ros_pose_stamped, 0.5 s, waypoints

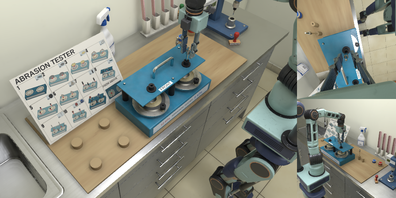R 430 140 254, -1 0 -100, -100 1 1, 34. Base. Camera -91 887 1002, 46 -46 -76, -70 -72 1
pose: {position: {x: 0.4303, y: 0.1395, z: 0.2539}, orientation: {x: 0.704, y: -0.710, z: -0.002, w: 0.003}}
gripper: {position: 0.0338}
base: {forward: 0.0000, left: 0.0000, turn_left: 0.000}

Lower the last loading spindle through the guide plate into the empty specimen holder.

pose: {position: {x: 0.4752, y: 0.1040, z: 0.3134}, orientation: {x: 0.707, y: -0.707, z: -0.003, w: 0.002}}
